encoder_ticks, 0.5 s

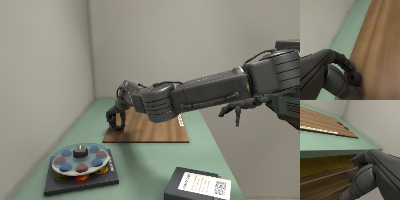R joints -10 12 -7 135 12 -71 23, 431 -147 13, 20 29 -93, 98 -5 20, 81, tips 13 -10 103, 18 89 104, 3 90 105, -11 90 102, -24 88 86. L joints 67 45 -73 70 51 -55 40, 668 320 27, 0 0 -100, -99 -15 0, 41, tips 13 -12 104, 20 -66 105, 5 -66 105, -9 -34 55, -18 -32 50. Torso joints 714. Base. Camera -196 848 430, 74 -61 -27, -64 -77 -1
1932,2182,1970,3584,2181,1235,2309,81,13,-10,103,18,89,104,3,90,105,-11,90,102,-24,88,86,2809,2559,1219,2848,2633,1426,2508,41,13,-12,104,20,-66,105,5,-66,105,-9,-34,55,-18,-32,50,714,0,0,2048

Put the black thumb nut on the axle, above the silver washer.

1932,2182,1970,3584,2181,1235,2309,81,13,-10,103,18,89,104,3,90,105,-11,90,102,-24,88,86,2804,2558,1219,2845,2630,1432,2510,23,13,-24,104,20,-55,105,5,-55,105,-9,-33,55,-18,-32,51,714,0,0,2048
